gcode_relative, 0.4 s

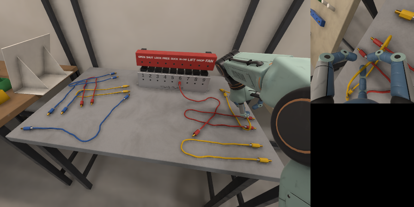R 550 -132 924, -6 -60 -80, -5 80 -60, 29, tips 0 -22 133, 19 10 132, -19 13 133. Base. Camera 92 222 1318, 75 11 -66, 14 -99 0

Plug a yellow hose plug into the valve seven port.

G91 G1 X9.2 Y10.8 Z-3.3 A-2.0 B-3.5 C-1.8 S30.7
M100 (index) 0.9 1.1 0.9
M100 (middle) -1.0 -0.9 -0.3
